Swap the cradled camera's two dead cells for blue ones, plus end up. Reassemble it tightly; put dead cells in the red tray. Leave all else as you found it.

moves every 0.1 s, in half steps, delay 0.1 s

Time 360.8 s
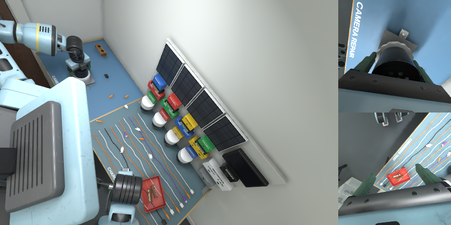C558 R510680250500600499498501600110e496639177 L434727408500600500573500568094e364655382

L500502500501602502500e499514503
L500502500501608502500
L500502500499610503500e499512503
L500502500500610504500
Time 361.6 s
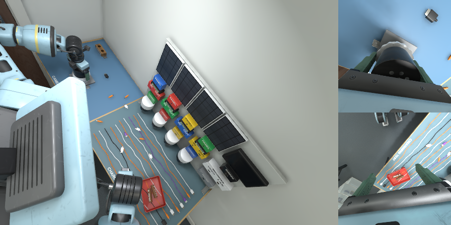C558 R510680250500600499498501600110e496638177 L435728408502600499566498425094e362660382

L500502500505610504500
L500502500504612503500e501508502
L500500500504612503500
L500500500504610503500e498506501
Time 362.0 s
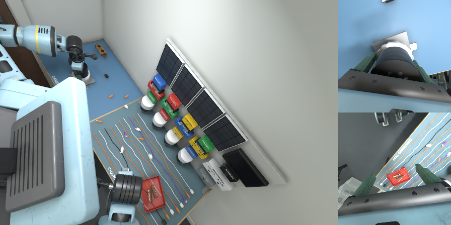C558 R510680250500600499498501600110e496639177 L435728408501600498488499401094e363662383

L500500500505610502500
L501500502504610500500e497510499
L501500502504610498500
L501500502502610499500e495510498
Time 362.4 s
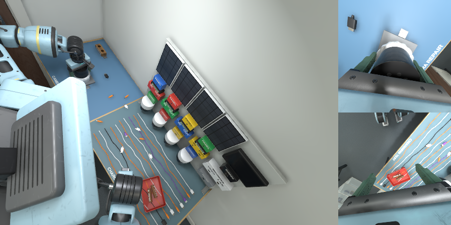C558 R510680250500600499498501600110e496639177 L435728408499600499419499442094e363663383

L500500500502608499500
L500500500502594499500e496510497
L500500500502574499500
L500500500502542499500
